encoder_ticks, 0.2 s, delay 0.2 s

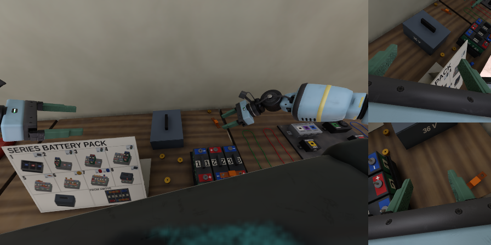R joints 112 69 -123 100 -44 36 -71, 475 -303 158, 26 66 -70, 93 -37 0, 64. L joints 48 68 -19 118 -74 64 -29, 446 258 334, 36 -74 -57, -90 -43 0, 110. Torso joints 492. Base. Camera 123 -17 613, 64 -14 -75, -22 -98 0
3321,2838,644,3189,1552,2454,1239,64,2591,2819,1827,3389,1209,2772,1714,110,492,0,0,2048

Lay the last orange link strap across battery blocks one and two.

3312,2816,609,3194,1420,2281,1491,64,2591,2819,1826,3387,1209,2772,1713,110,493,0,0,2048
